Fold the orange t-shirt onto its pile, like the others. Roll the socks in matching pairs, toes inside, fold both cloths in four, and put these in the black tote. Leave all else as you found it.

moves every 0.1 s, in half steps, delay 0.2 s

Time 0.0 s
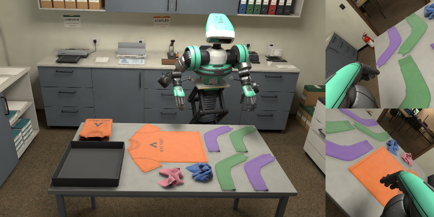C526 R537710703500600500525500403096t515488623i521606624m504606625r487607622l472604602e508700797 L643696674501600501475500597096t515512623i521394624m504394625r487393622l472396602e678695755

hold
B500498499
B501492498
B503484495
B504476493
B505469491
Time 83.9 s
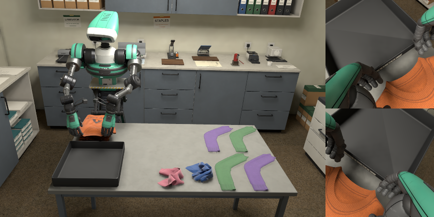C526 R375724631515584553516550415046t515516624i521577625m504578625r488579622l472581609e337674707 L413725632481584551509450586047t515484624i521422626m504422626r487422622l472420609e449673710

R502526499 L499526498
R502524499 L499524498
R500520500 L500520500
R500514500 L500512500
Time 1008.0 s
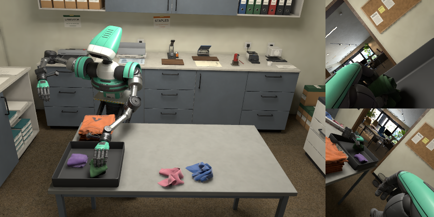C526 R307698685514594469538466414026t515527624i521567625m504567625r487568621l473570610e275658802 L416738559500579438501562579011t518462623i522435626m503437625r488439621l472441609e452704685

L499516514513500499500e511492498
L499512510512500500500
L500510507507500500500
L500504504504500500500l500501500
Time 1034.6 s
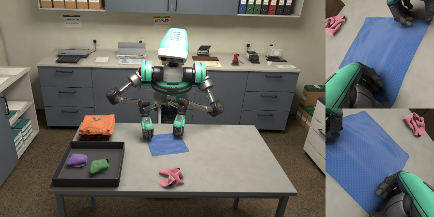C526 R480746656491597522537524410031t515523625i521569625m504570625r487571622l472572610e413706723 L530747666507597523530476592030t515476624i521431625m504431625r487429622l472428609e603724717

Lm500499500
R499504503
hold
R499504506500502500500i500501501 L501504502502502499500i500498501
R498504513500506500500 L501504502502506499500m500499501
R497504518503508501500 L500504504500508500500
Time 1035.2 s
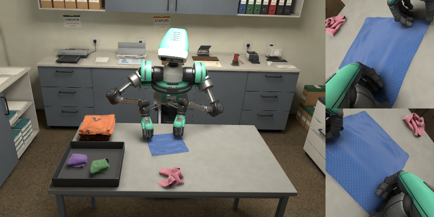C526 R480746656491597522537524410031t515523625i521569625m504570625r487571622l472572610e413706723 L530747666507597523530476592030t515476624i521431625m504431625r487429622l472428609e603724717

R497504523503510501500t500501499i500502500 L500504504500510500500
R499504524501510502500 L500504504502510499500i500498501
R499504524501510502500 L501504506502512499500
R497504525502510499500i501502501 L501504506502512499500
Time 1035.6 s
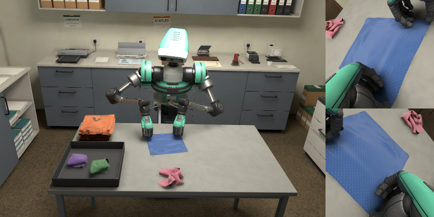C526 R480746660493597522531523408031t515524624i521569625m504570625r487571622l472572610e411706725 L530747666508597522535477591030t515476624i521431625m504430625r487429622l472428609e604723717

R497504525502510499500 L501506506502510499500i500498500
R498504520503510501500 L500506504502508499500
R498506513 L500506504502506499500
R498506508i500501500 Lm500499500
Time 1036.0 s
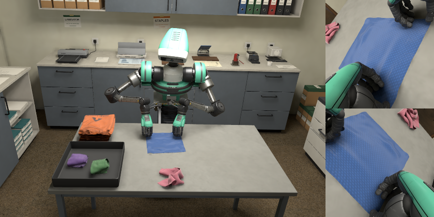C526 R480746664494597522525523406031t515524624i521570626m504570625r487571622l472572610e409705728 L530747667510597521541477588031t515476624i521430626m504430626r487429622l472428609e605723717

hold
hold
hold
B496500500
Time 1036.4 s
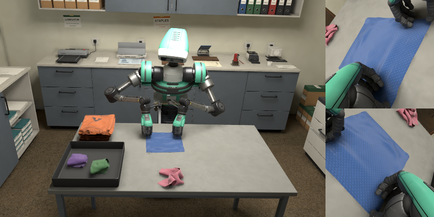C526 R480746666495597523523523406031t515524624i521570625m504570625r487571622l472572610e409705728 L530747667511597521544476587031t515476624i521430625m504430625r487429622l472428609e606723717

B485500500
B469500500
Lm501500500 B455499499
B447499499
R498504508500502500500 Li501497501 B445500499
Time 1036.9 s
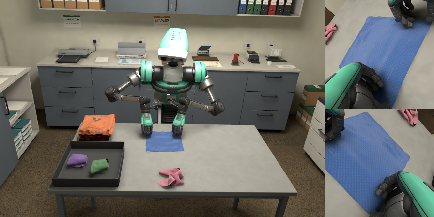C526 R480746670495597523523524406030t515524624i521569625m504570625r487571622l472572610e409705734 L530747672510597521544476587030t515476624i521431625m504430625r487429622l472428609e605723723

Ri500502500 Lm499500500 B449500500
Li501498500m499500500 B459499500
Ri499501500 B473499500
B489500500
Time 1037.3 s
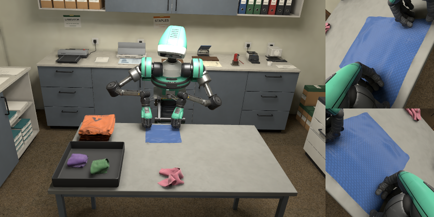C526 R479746696495597523522523405031t515524624i521570625m504570625r487571622l472572610e408705758 L529747697511597521544477587031t515476624i521429626m505430625r487429622l472428609e605723746

hold
Li499500500
Ri500501500
Ri501503501
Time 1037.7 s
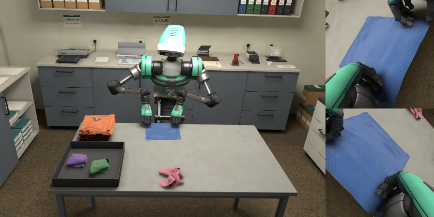C526 R478746702495597523522523405029t515524624i520568625m504569625r487571622l472572610e407705765 L529747704511597521544476587030t515476624i522431625m504431625r487429622l472428609e604723753

Li500496501
Ri501503501 Lm500499501
hold
hold
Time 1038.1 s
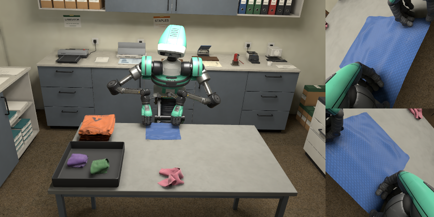C526 R478746702495597523522523405030t515524624i521569625m504570625r487571622l472572610e407705765 L529747704511597521544476587030t515476624i521431625m504430625r487429622l472428609e604723753

R499500503500500500500 L499500503500500500500i500497501m500499500
R499500506 L500500504
R501502509 L500502507
R501502513 L499504510i501498501
